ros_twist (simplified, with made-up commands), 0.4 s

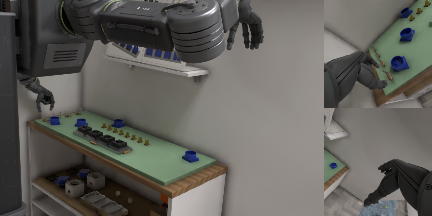R 400 -404 456, 0 0 -100, 100 0 0, 81, tips 13 -10 103, 18 89 104, 3 90 105, -11 90 102, -24 88 86. L 370 527 71, 0 0 -100, -100 0 0, 26, tips 13 -13 105, 13 -66 105, 5 -36 62, -8 -34 56, -17 -33 50. Base. Camera -501 -945 550, 72 64 -26, 68 -73 6

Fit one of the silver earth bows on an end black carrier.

right_twist: {linear: {x: 0.000, y: 0.000, z: 0.000}, angular: {x: 0.00, y: 0.00, z: 0.00}}
right_gripper: {position: 0.081}
right_thumb: {thumb_x: 0.000, thumb_y: 0.000, thumb_z: 0.000}
right_index: {index_x: 0.000, index_y: 0.000, index_z: 0.000}
right_middle: {middle_x: 0.000, middle_y: 0.000, middle_z: 0.000}
right_ring: {ring_x: 0.000, ring_y: 0.000, ring_z: 0.000}
right_little: {little_x: 0.000, little_y: 0.000, little_z: 0.000}
left_twist: {linear: {x: 0.001, y: -0.003, z: -0.038}, angular: {x: 0.00, y: 0.00, z: 0.02}}
left_gripper: {position: 0.027}
left_thumb: {thumb_x: 0.000, thumb_y: 0.000, thumb_z: 0.000}
left_index: {index_x: 0.000, index_y: 0.000, index_z: 0.000}
left_middle: {middle_x: 0.000, middle_y: 0.000, middle_z: 0.000}
left_ring: {ring_x: 0.000, ring_y: 0.000, ring_z: 0.000}
left_little: {little_x: 0.000, little_y: 0.000, little_z: 0.000}
cmd_vel: {linear: {x: 0.000, y: 0.000}, angular: {z: 0.000}}
